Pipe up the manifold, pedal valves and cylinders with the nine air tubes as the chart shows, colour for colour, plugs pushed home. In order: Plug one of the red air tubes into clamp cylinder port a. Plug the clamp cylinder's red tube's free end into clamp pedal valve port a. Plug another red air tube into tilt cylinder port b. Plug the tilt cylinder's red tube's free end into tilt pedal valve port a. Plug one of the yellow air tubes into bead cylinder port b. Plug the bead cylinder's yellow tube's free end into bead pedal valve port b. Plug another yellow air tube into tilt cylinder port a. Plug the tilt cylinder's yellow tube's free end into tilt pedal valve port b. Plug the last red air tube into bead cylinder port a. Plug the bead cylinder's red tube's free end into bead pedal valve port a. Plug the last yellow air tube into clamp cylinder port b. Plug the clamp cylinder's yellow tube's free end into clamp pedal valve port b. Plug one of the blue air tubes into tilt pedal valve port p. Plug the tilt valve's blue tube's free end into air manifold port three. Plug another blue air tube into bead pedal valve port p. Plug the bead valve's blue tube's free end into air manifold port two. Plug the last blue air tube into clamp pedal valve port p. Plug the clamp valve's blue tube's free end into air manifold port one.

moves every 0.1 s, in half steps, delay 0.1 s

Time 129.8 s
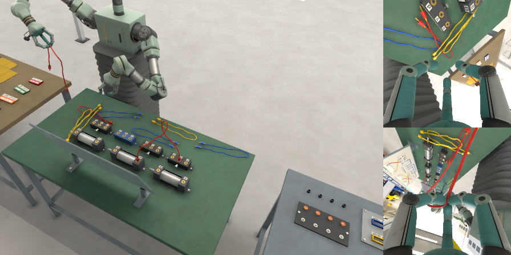C546 R308705598561570463552500586006t500489633i509506632m491507631e280640687 L387750559446584506448473419040t500528646i524486646m476486647e466752566

hold
hold
hold
hold
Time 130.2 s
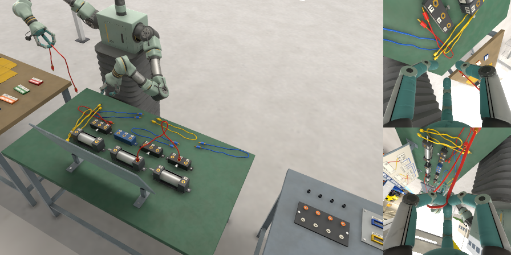C546 R310705598561571463551500586006t500489633i509506632m491507631e279640686 L389750559446584506449473419040t500528646i524486646m476486647e466752566

hold
hold
hold
hold
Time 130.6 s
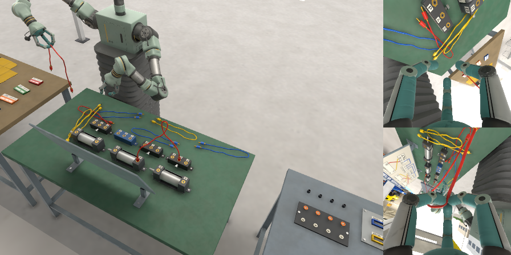C546 R309705598561570463551500586006t500489633i509506632m491507631e279640686 L388750559446584506449473419040t500528646i524486646m476486647e466752566

hold
hold
hold
hold
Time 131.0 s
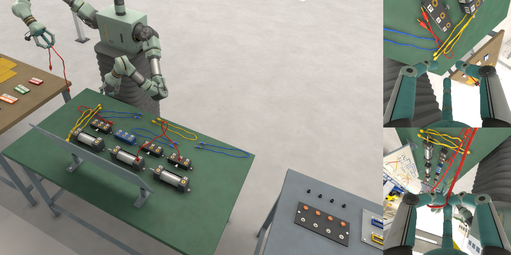C546 R309705598561570463551500586006t500489633i509506632m491507631e279640686 L388750559446584506449473419040t500528646i524486646m476486647e466752566

hold
hold
Le507492496
Le525476491
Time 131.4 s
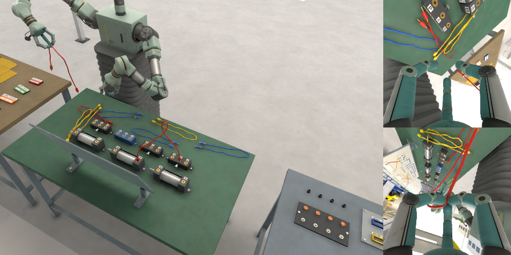C546 R309705598561570463551500586006t500489633i509506632m491507631e279640686 L388750559446584506449473419040t500528646i524486646m476486647e466752566

Le540460487
Le548450485
Le552442484
Le552438484
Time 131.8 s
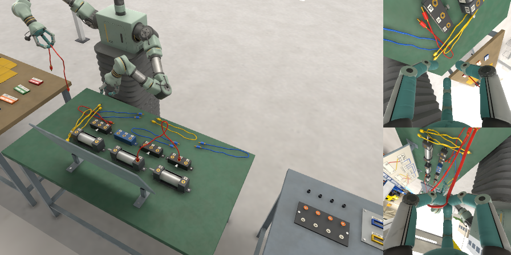C546 R309705598561570463551500586006t500489633i509506632m491507631e279640686 L388750559446584506449473419040t500528646i524486646m476486647e471747564

Le547434483
Le543430484
Le542430486
hold
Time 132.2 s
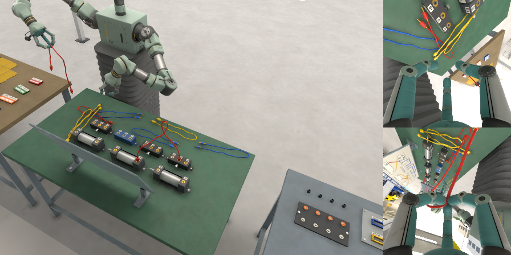C546 R309705598561570463551500586006t500489633i509506632m491507631e279640686 L388750559446584506449473419040t500528646i524486646m476486647e479736561

Le517468495
hold
hold
hold
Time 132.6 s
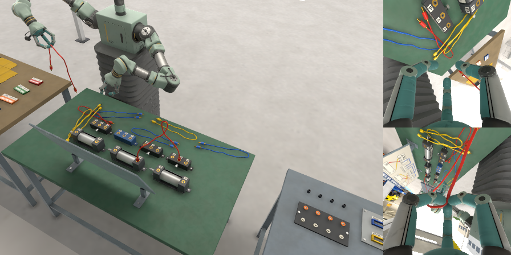C546 R310705598561571463551500586006t500489633i509506632m491507631e279640686 L388750559446584506449473419040t500528646i524486646m476486647e484730560

hold
hold
hold
hold
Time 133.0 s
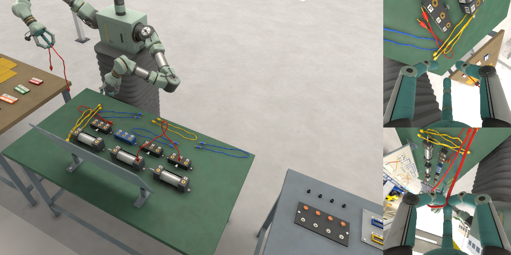C546 R309705598561570463551500586006t500489633i509506632m491507631e279640686 L388750559446584506449473419040t500528646i524486646m476486647e484729560

hold
Re485520500
Re469540507
Re457556510
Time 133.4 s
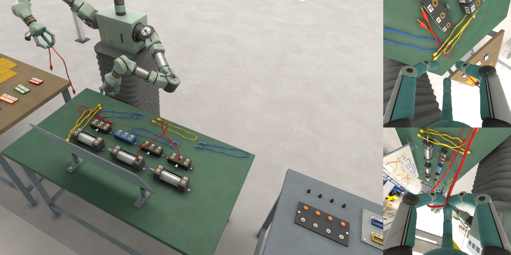C546 R310705598561571464551500586006t500489633i509506632m491507631e279641687 L388750559446584506449473419040t500528646i524486646m476486647e484729560

Re453564511
Re455566508
Re458568505
Re461568500
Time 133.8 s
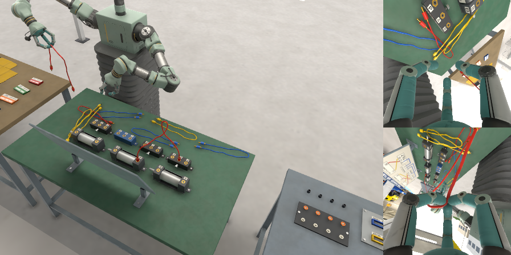C546 R310705598561571464551500586006t500489633i509506632m491507631e272650689 L388750559446584506449473419040t500528646i524486646m476486647e484729560

Re464568498
Re467566495
Re469568492
Re473564491
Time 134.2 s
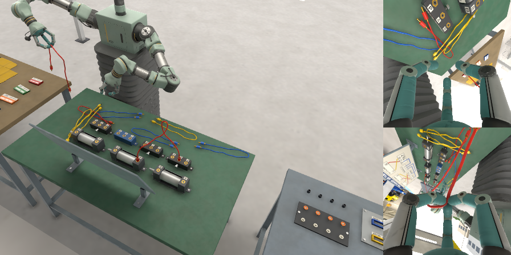C546 R310705598561571464551500586006t500489633i509506632m491507631e266660690 L388750559446584506449473419040t500528646i524486646m476486647e484729560

Re476562488
Re479558485
Re484550486
hold
